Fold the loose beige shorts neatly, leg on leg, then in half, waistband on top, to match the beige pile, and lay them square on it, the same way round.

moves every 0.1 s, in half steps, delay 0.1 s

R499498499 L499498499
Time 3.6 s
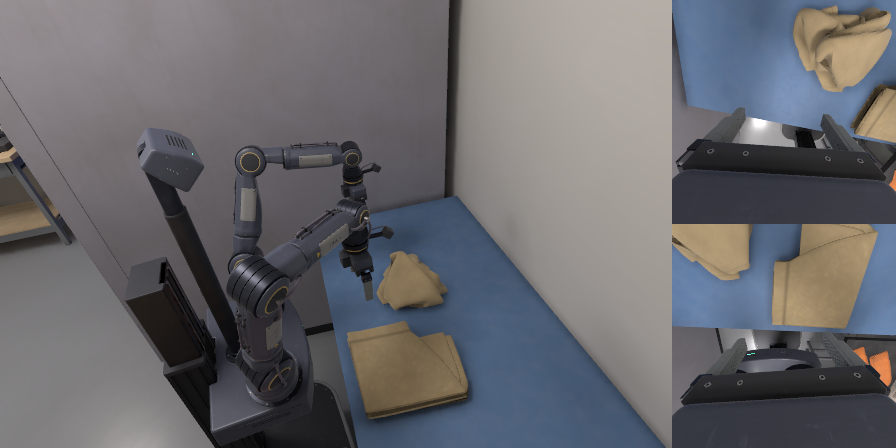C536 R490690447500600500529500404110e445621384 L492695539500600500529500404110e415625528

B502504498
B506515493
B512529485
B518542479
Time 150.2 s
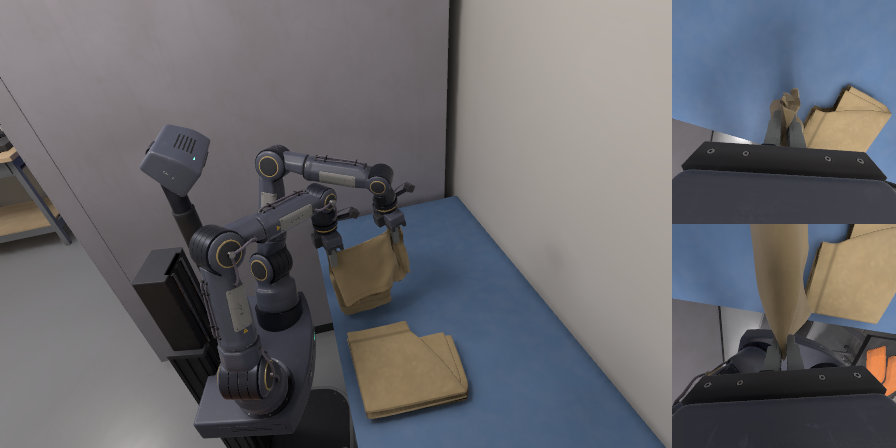C536 R470690471500600500540500409007e418620414 L519692493513599506541500409008e437621510

hold
hold
hold
hold
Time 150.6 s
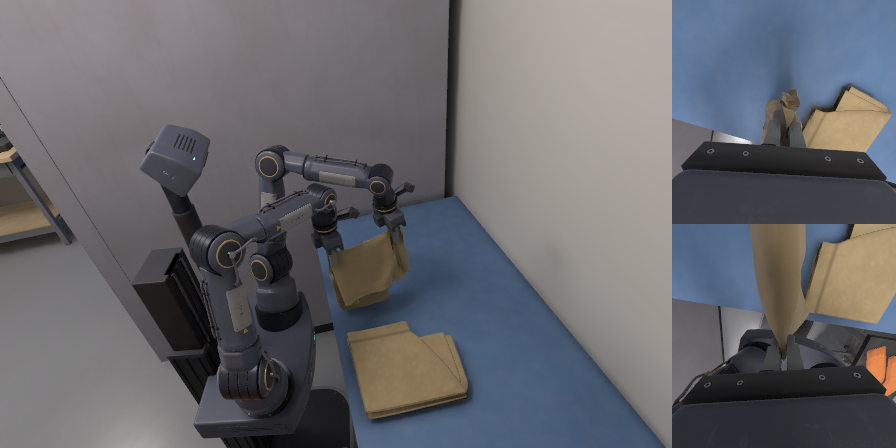C536 R470690471500600500540500409007e418620414 L519692493513599506541500409008e437621510

hold
Le503504511
hold
R497498506500502500500 L499498501500502500500
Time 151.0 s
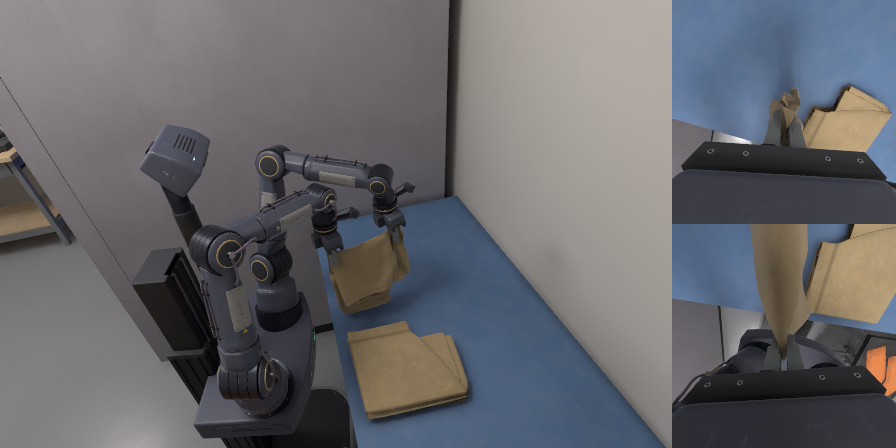C536 R470690471500600500540500409007e418620414 L519692493513599506541500409008e437621511

R496498521501506501500 L503498503503506500500
R498500537504510501500 L507498507504510501500
R499500550506514500500 L510500510504514501500
R498500551506516500500 L510500510504516501500
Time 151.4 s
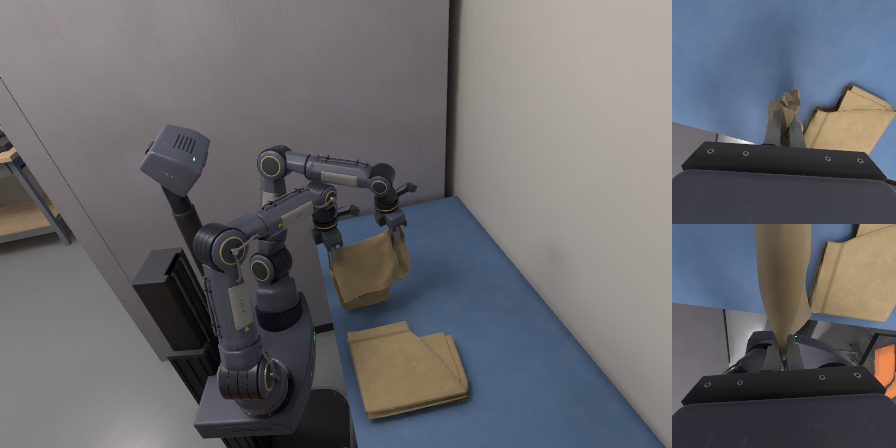C536 R470691477499600502536502407007e419621417 L520692494512599507536502407008e438622511

R496502544506518503500 L509500506507518501500
R499502533506518503500 L507500504507518501500
R500502523507518501500 L504502501507518501500
R500506514510516501500 L503504500507516501500
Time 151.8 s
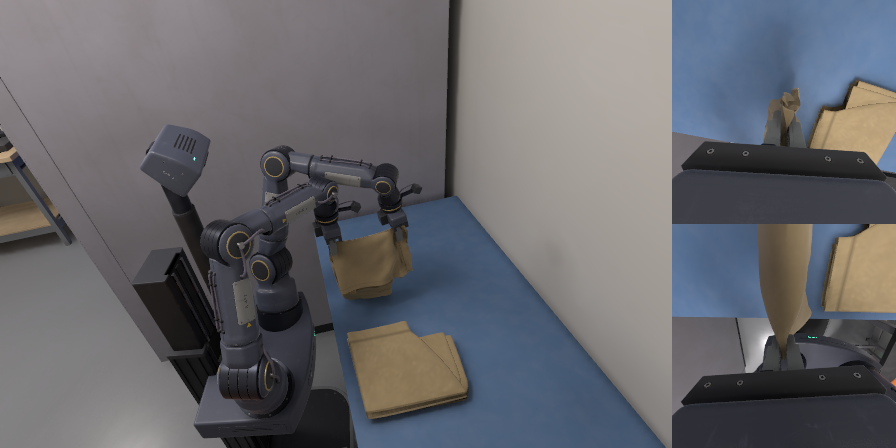C536 R470691486499600505524505403007e420623424 L522693496512599509524506403008e440622511

R497510506511514503500 L501508496510512501500e514504500
R500516492514508503500 L501516490514506503500
R501528479517504503500 L501528479516502504500
R502538469518500504500 L502536469518502504500
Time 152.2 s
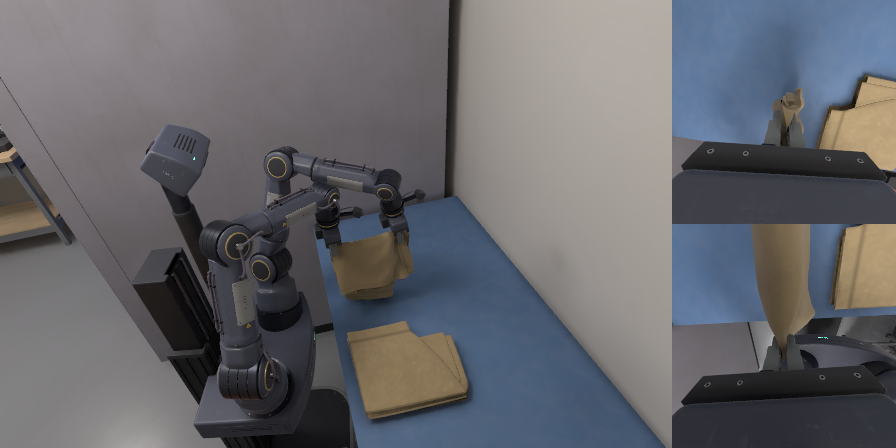C536 R471694487498599514516514402007e420623422 L523696495511598516517514403007e443623510

R502542463518500504500 L504540465518500504500
R502540463517500503500 L504540465517498503500
R504536465514500503500 L504536465514498503500
R502534466513500501500e507494476 L502534466513500501500
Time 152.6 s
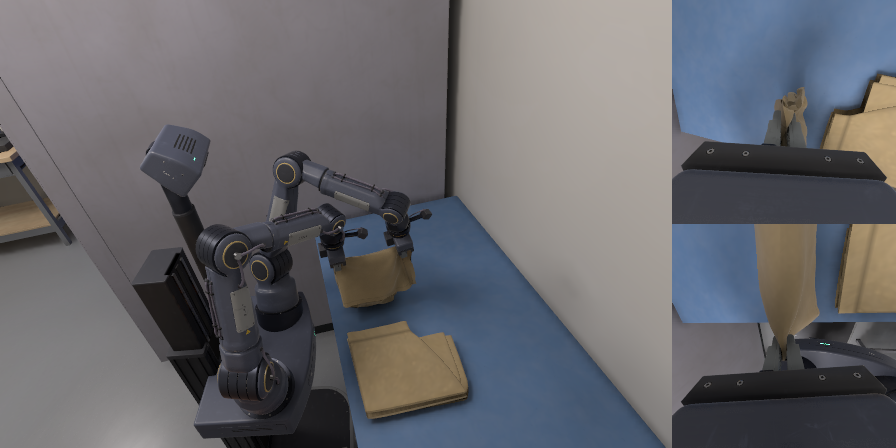C536 R472703480496596526515527405007e422620413 L524705488509596528518526405007e450624503

R504534465510500501500 L502534466510500501500
R502534466510500501500 L504534465510500501500
R504534465511500503500 L505532463511500503500
R505532463513500501500 L505530463511500503500
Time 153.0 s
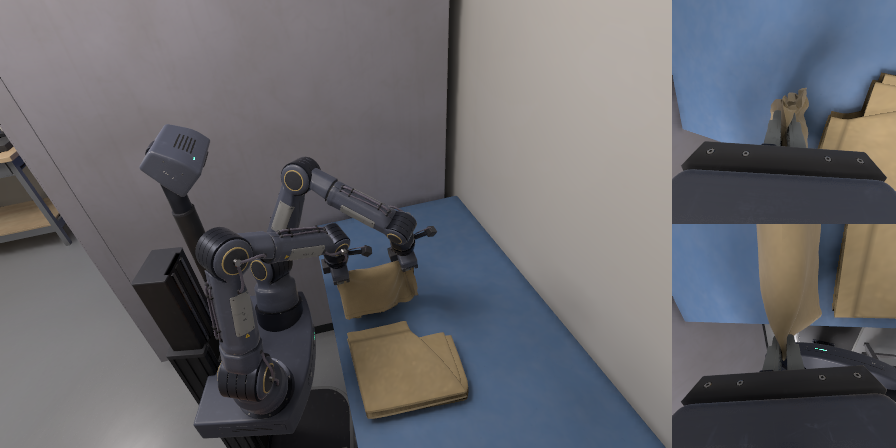C536 R473711473495594534515534407007e424619408 L525712481507593536517534408007e456627496

R504530462513500501500 L505528463511500503500
R504528462510500501500 L504526462510500501500
R505526460509500503500 L504524462510500501500
R505522460507500501500 L505520460507500501500
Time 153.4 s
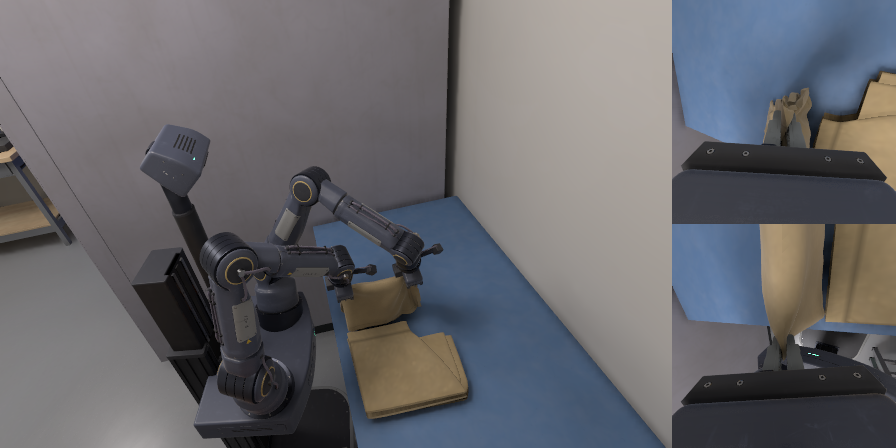C536 R474717465494591541515542410007e428618402 L526719473506590543517541410007e463630487

R505522458504500501500 L507520456
R504518456 L505518455
R505518455 L505516455
R505518452500500500500 L506516453
